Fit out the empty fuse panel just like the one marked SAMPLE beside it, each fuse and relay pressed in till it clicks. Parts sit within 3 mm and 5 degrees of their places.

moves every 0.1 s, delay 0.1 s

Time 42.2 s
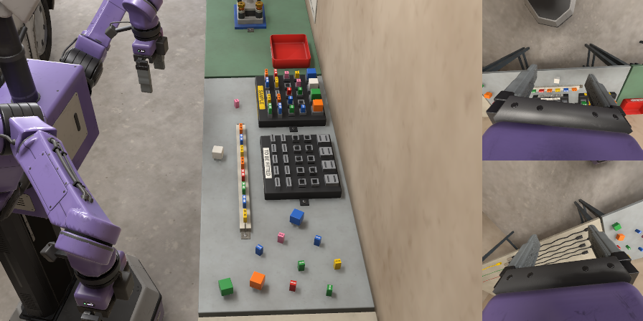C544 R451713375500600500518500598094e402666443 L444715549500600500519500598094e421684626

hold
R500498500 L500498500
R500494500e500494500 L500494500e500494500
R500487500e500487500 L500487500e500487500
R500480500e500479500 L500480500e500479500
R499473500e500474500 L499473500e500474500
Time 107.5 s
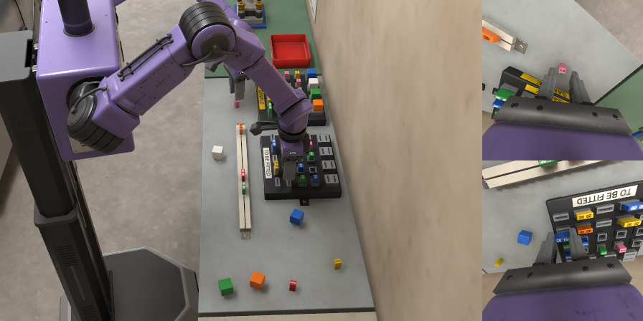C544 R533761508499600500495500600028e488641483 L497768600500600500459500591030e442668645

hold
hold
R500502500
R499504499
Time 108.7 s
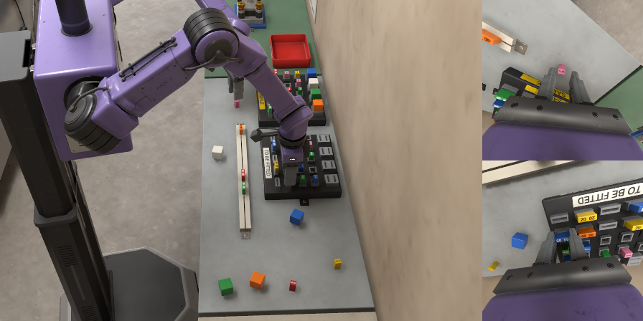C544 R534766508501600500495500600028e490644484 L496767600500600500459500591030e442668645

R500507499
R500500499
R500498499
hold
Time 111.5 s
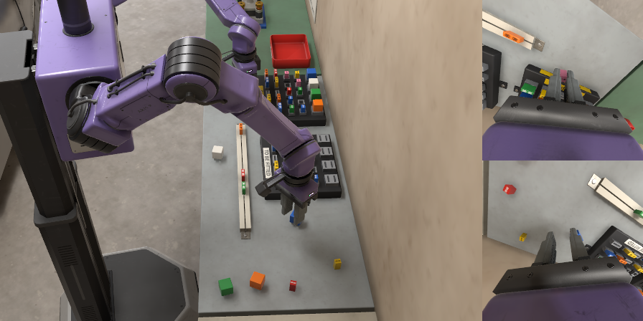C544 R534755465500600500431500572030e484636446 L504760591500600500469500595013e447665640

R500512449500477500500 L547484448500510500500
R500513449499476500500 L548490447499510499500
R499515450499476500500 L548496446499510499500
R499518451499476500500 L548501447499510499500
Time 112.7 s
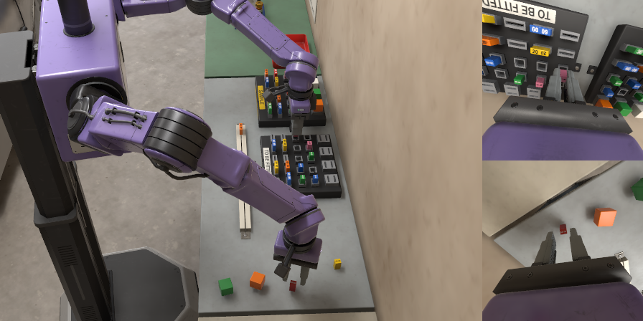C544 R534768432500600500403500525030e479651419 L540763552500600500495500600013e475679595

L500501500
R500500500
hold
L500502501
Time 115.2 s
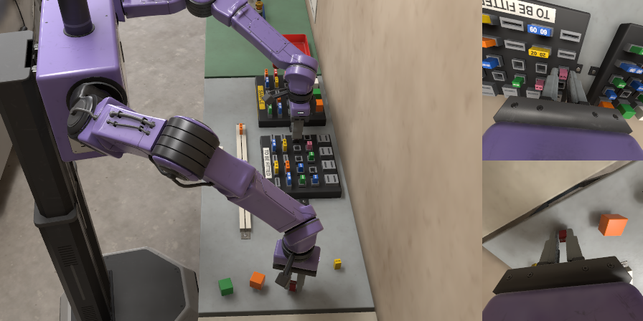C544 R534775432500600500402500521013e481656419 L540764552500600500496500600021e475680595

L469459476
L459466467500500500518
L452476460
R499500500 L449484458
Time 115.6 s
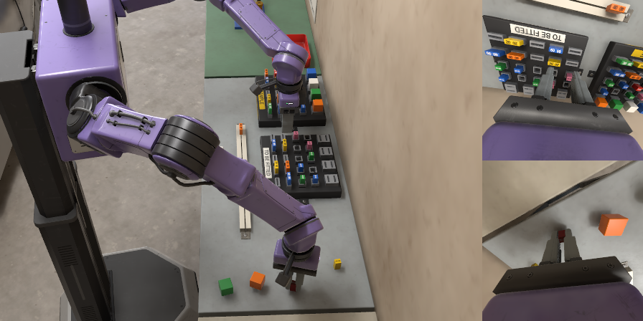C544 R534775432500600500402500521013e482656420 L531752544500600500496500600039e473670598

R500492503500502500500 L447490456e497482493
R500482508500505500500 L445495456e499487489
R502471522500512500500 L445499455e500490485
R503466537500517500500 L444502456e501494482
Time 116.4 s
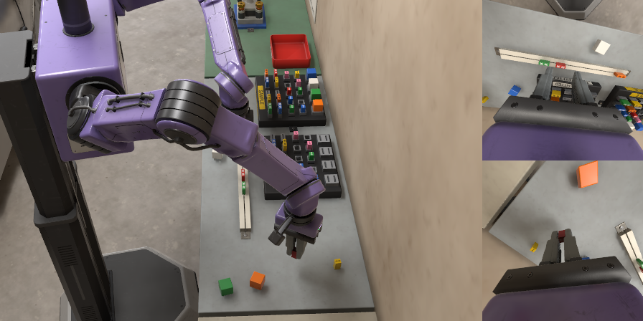C544 R535762452500600499413500549013e484643433 L494750514500600501496499600039e473662588

R505486566501524500500 L460515467
R505488567501524500500 L470515476
R505490568501524500500 L483511487
R506492569500525500500 L492506494
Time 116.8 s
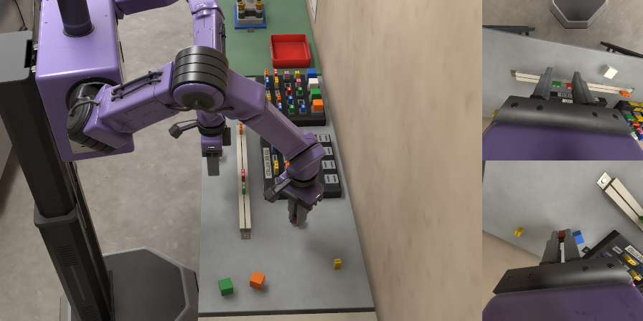C544 R537758473500600500429500571013e488639450 L483755505500600501496499600039e473665580

R506494569500525500500
R506496569500524500500
R505498568501524500500
R505499568501524500500
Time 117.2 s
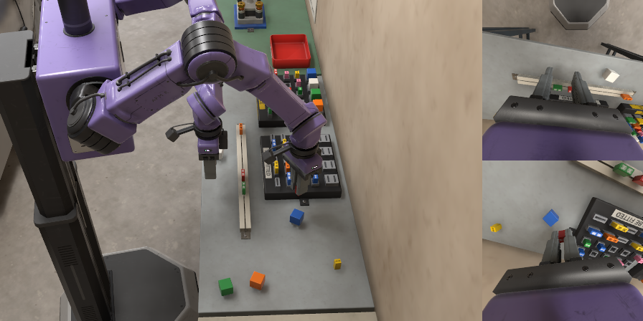C544 R539756495500600499451501587013e489639468 L483755504500600500496500600039e473665580

R505502567501524500500e502513547
R506504567501524499500e502517547
R506509566500524499500e501522546
R505513563500523499500
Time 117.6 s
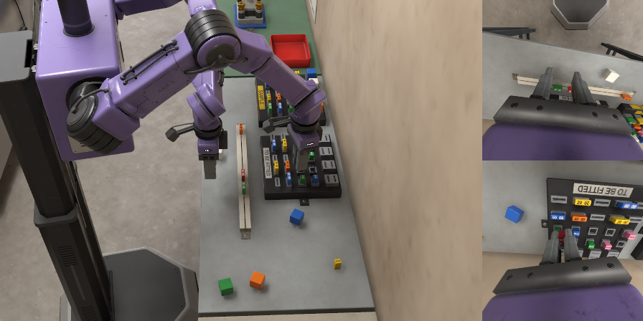C544 R540757514499600500473500596013e490642480 L482755504500600500496500600039e473665580

R503518549500519500500
R502520534501513500500
R501516517
L499500500500499500500
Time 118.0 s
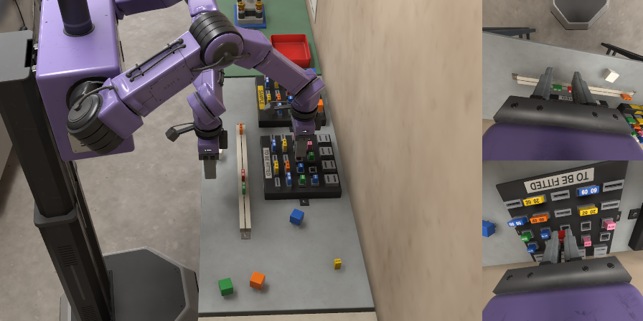C544 R541763530499600500494500600013e491652494 L483755505500600500496500600039e473665580

hold
L499500500
R500500500
L500500500
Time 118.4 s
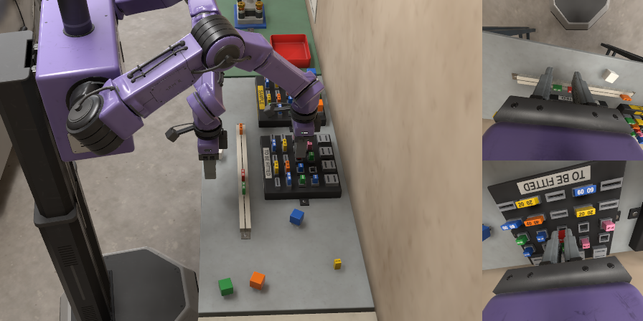C544 R541764530500600500494500600013e491653494 L482755505500600500495500600039e473665580

R500501500500501500500
R500502500
R500504500
R500507500
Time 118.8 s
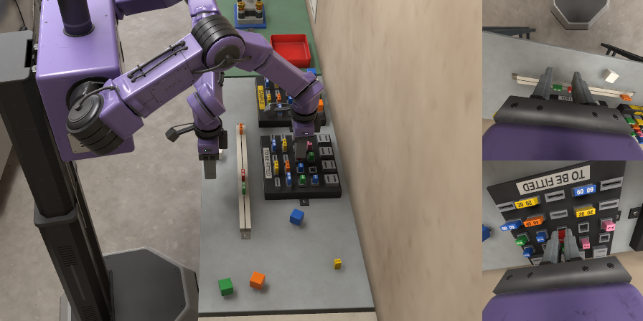C544 R542764530500600500495500600013e491653494 L482755504500600500495500600039e473665580

R500512500
R500517500
R500518500
hold
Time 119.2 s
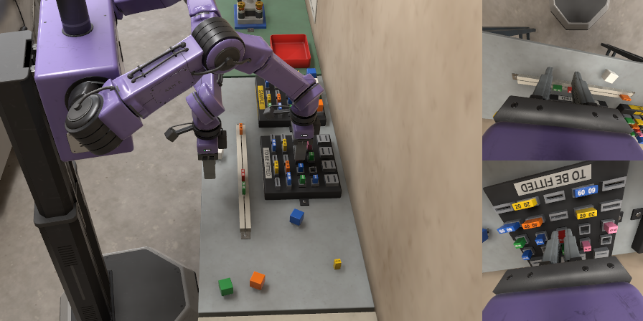C544 R541767530500600500496500600013e492655495 L482755504500600500495500600039e473665580

R501510500
R501502500
R501499500
hold
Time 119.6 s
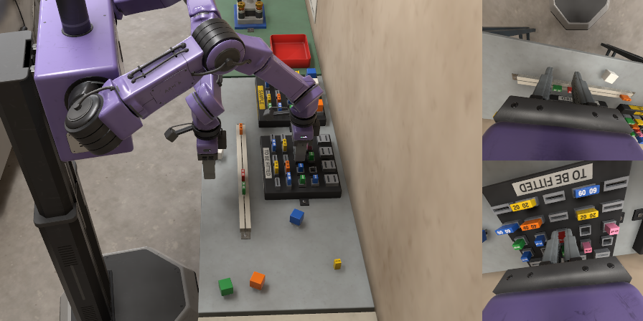C544 R541767530500600500495500600013e492655495 L482755504500600500495500600039e473665580

hold
hold
R500499500500500499510
R501500500500500499508
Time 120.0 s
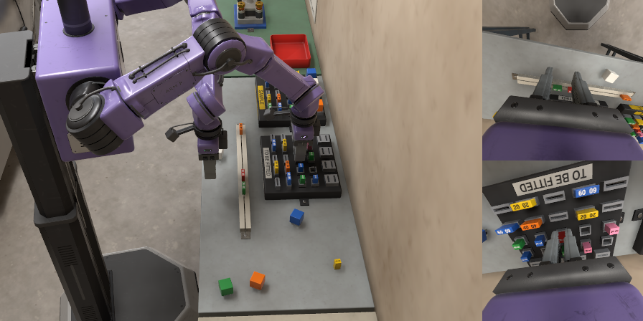C544 R541767530499600500495500600013e492655495 L482755504500600500495500600039e473665580

hold
R500499500
R499491500
R500480498
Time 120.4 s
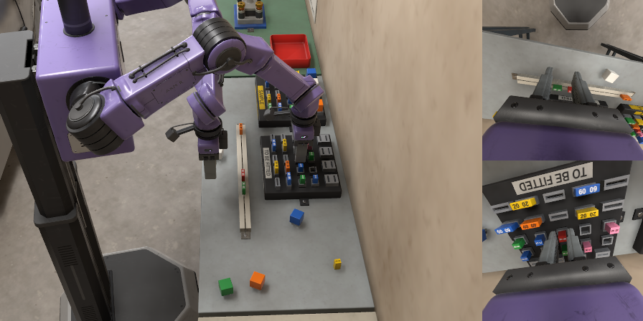C544 R542767530500600500495500600021e491655495 L482755505500600500495500600039e473665580

R502469489500499499500
R505462476500499498500 L501500501
R509466459500498497500 L507500504
R512474445500498496507 L516501509
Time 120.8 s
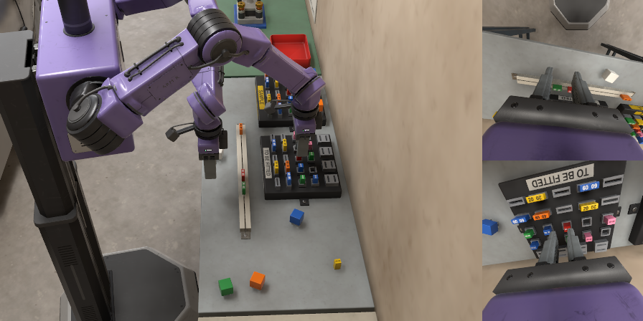C544 R543756524502600500494500600021e489646490 L483755505500600500495500600039e473665580

R514485437500498496500 L528505517
R515493434500498495500 L538511524
R516499433500498495500 L544517528
R515503433500498495500 L544522528
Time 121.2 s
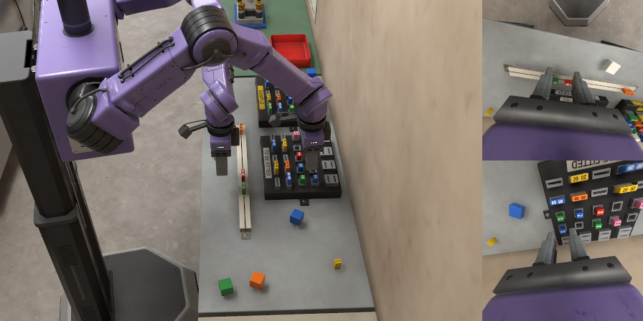C544 R548752504508600501492500600028e489639478 L493758511500600500495500600039e474667585

R515506433500498495500 L535524522
R514509433500498495500 L524523515
R515511433500498495500 L512517508
R514513434500498495500
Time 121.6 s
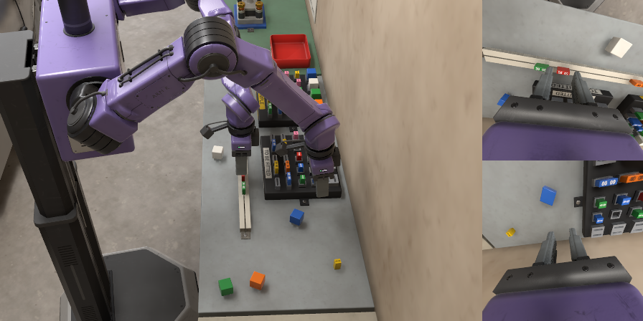C544 R553755482513599502489500599028e490640465 L503765517500600500495500600039e475672587

R515515434500498495500
R514517435500498495500
R514520437500499495500
R513522442500499495500
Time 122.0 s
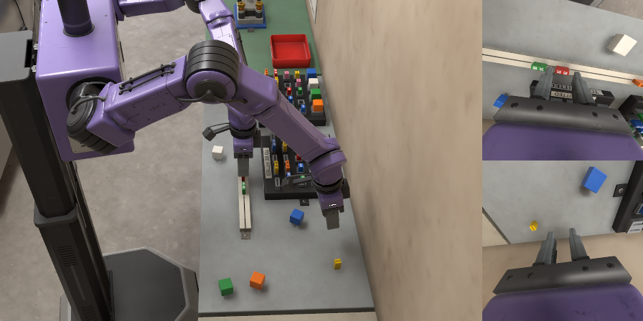C544 R557759464518598503487500599028e491643455 L503766518500600500495500600039e475673587

R510523453500499496500
R507521467
R504514481
R502507492500500499500
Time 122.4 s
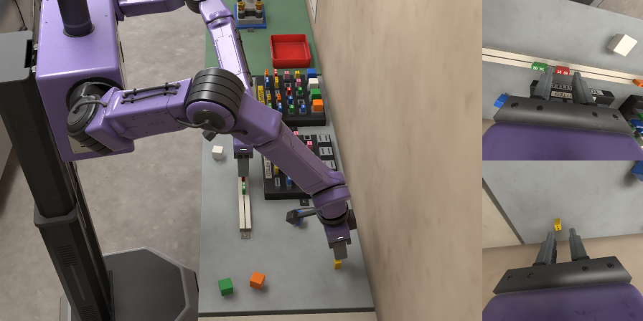C544 R561766449521598503486500599028e493649444 L503766517500600500495500600039e475673587

hold
hold
hold
hold
L501508500
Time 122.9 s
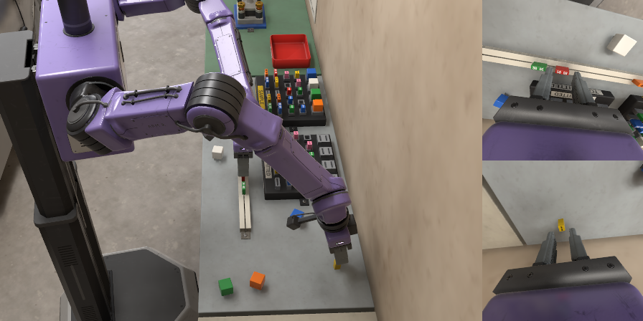C544 R561767448522597503486500599028e493651442 L503766518500600500495500600039e475673587

L501516500
L500520500
L500517500
L499511500
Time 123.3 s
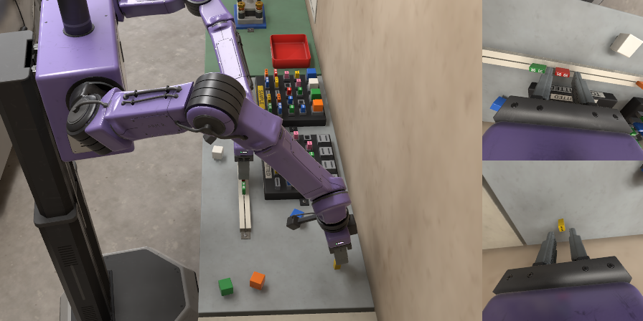C544 R561767448522597503486500599028e493651443 L503771518500600500495500600039e475676586

L500506500
L500503500
hold
hold
